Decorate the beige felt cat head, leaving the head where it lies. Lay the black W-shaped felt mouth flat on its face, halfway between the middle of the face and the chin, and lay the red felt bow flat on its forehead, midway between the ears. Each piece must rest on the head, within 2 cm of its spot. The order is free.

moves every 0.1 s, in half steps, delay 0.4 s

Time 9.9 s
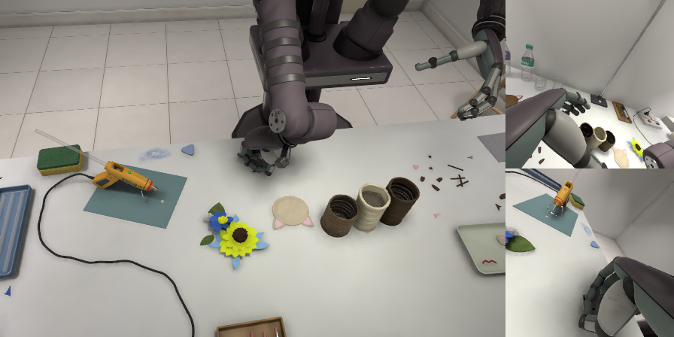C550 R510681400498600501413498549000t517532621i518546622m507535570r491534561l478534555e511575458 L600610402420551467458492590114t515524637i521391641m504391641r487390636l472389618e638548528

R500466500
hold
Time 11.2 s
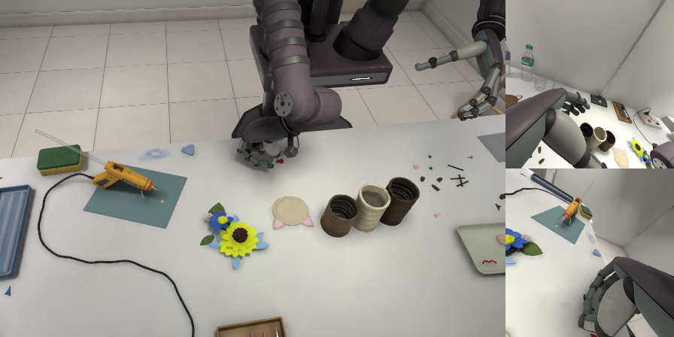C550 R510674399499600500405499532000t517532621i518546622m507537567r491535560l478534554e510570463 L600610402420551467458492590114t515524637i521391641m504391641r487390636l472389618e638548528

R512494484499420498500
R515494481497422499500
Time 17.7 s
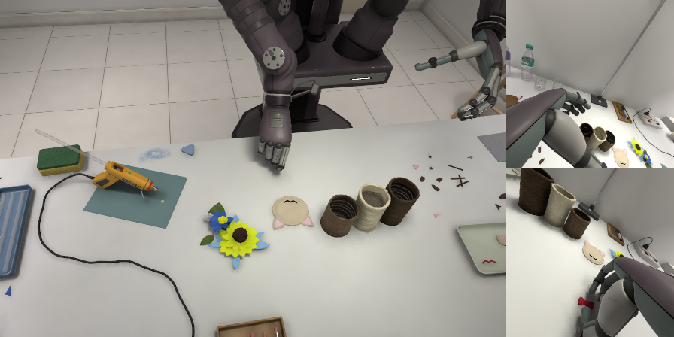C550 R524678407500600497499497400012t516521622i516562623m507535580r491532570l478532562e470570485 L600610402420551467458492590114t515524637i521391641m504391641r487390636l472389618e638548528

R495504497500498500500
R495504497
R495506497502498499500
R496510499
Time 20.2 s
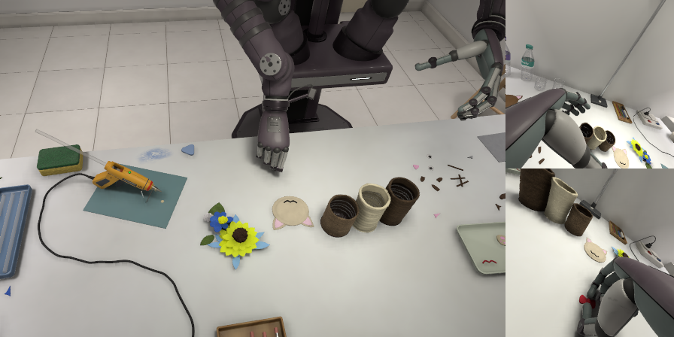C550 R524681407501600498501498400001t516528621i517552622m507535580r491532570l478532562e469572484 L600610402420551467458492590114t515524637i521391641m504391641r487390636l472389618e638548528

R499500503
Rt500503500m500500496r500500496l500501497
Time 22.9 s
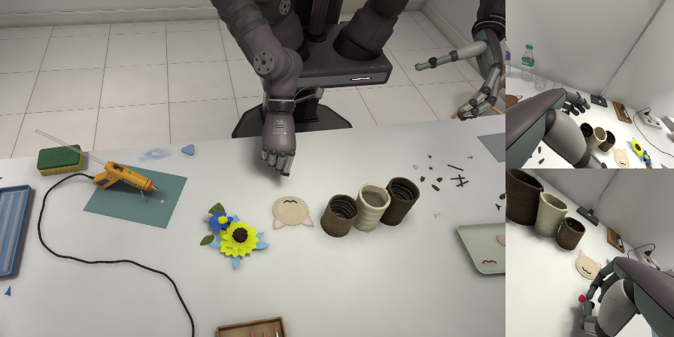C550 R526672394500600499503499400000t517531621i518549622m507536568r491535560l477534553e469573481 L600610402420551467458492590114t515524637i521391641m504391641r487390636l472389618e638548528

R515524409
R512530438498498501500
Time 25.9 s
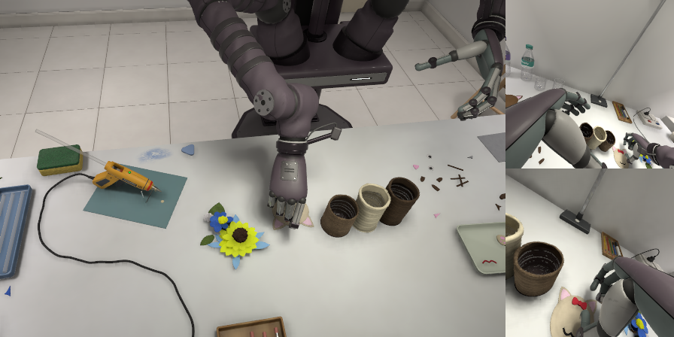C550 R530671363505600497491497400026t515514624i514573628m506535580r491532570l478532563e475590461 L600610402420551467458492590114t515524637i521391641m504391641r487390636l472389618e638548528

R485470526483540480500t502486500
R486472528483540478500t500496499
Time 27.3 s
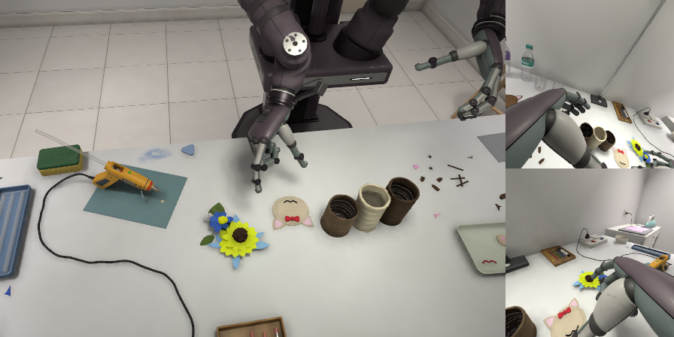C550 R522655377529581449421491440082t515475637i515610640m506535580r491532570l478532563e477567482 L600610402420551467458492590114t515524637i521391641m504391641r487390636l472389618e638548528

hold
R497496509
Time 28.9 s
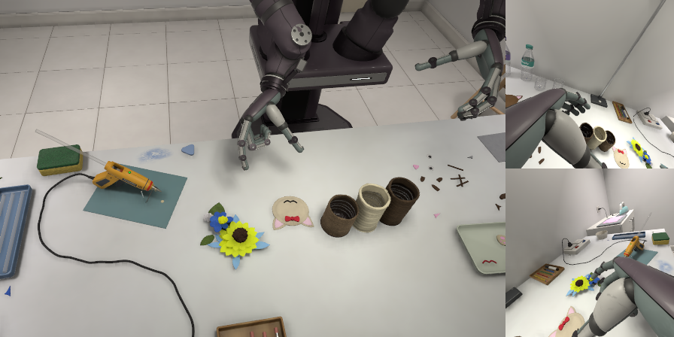C550 R518650386532562428409500459082t515475637i515610640m506535580r491532570l478532563e478562490 L600610402420551467458492590114t515524637i521391641m504391641r487390636l472389618e638548528

done
